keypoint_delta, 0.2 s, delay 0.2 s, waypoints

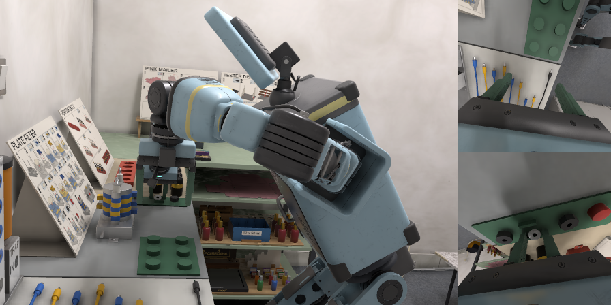R -194 462 1462, -6 88 47, -99 0 -13, 31. L -109 298 927, 0 100 0, 99 0 14, 88. Base. Camera 484, 2 20 98, 100 -9 0

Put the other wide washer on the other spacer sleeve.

R500502501485499497514499502 L500500500500500501500501501 B500500500
